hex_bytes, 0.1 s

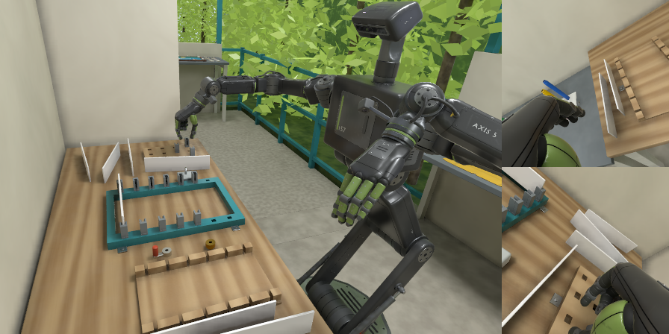R -234 472 1239, 0 100 1, -93 0 -37, 17, tips 15 25 125, 16 69 126, 6 43 74, -10 40 66, -22 38 59. L 232 327 538, 0 100 0, 80 0 60, 96, tips 15 12 123, 21 -106 124, 4 -106 125, -13 -107 122, -28 -104 102. Base. Camera 1434, 3 43 90, 100 -7 0

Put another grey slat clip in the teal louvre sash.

7108458437F880C7F3D3F800800800800800800800800800800800800800800800800800800800800800000800800800800800800800800800800800800800800800800800800
